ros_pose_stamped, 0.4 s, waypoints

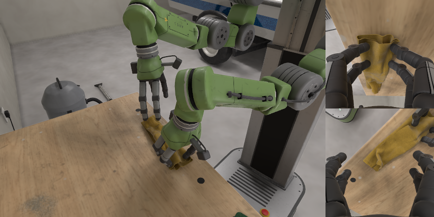R 557 -186 971, 1 16 -99, 81 58 10, 119, tips 18 -67 147, 18 68 147, -18 68 147, -18 -67 147. L 619 -54 902, -7 -30 -95, 97 -23 0, 35, tips 18 25 146, 18 -26 147, -18 -25 147, -18 25 147. Camera 943 247 1364, -56 -59 -58, -71 70 -3
right_pose: {position: {x: 0.5572, y: -0.1864, z: 0.9714}, orientation: {x: -0.453, y: -0.888, z: -0.075, w: 0.034}}
right_gripper: {position: 0.1192}
right_thumb: {thumb_x: 0.0183, thumb_y: -0.0674, thumb_z: 0.1469}
right_index: {index_x: 0.0184, index_y: 0.0677, index_z: 0.1470}
right_middle: {middle_x: -0.0184, middle_y: 0.0679, middle_z: 0.1470}
right_ring: {ring_x: -0.0184, ring_y: -0.0672, ring_z: 0.1470}
left_pose: {position: {x: 0.6191, y: -0.0537, z: 0.9020}, orientation: {x: 0.776, y: 0.611, z: -0.122, w: 0.095}}
left_gripper: {position: 0.0348}
left_thumb: {thumb_x: 0.0181, thumb_y: 0.0253, thumb_z: 0.1464}
left_index: {index_x: 0.0184, index_y: -0.0255, index_z: 0.1468}
left_middle: {middle_x: -0.0184, middle_y: -0.0255, middle_z: 0.1465}
left_ring: {ring_x: -0.0184, ring_y: 0.0252, ring_z: 0.1468}

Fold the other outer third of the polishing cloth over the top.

right_pose: {position: {x: 0.5569, y: -0.1859, z: 0.9678}, orientation: {x: -0.453, y: -0.888, z: -0.075, w: 0.034}}
right_gripper: {position: 0.0900}
right_thumb: {thumb_x: 0.0185, thumb_y: -0.0555, thumb_z: 0.1468}
right_index: {index_x: 0.0184, index_y: 0.0490, index_z: 0.1470}
right_middle: {middle_x: -0.0184, middle_y: 0.0495, middle_z: 0.1470}
right_ring: {ring_x: -0.0184, ring_y: -0.0492, ring_z: 0.1470}
left_pose: {position: {x: 0.6190, y: -0.0538, z: 0.9018}, orientation: {x: 0.776, y: 0.611, z: -0.122, w: 0.095}}
left_gripper: {position: 0.0353}
left_index: {index_x: 0.0184, index_y: -0.0258, index_z: 0.1470}
left_middle: {middle_x: -0.0184, middle_y: -0.0256, middle_z: 0.1464}
left_ring: {ring_x: -0.0184, ring_y: 0.0250, ring_z: 0.1468}
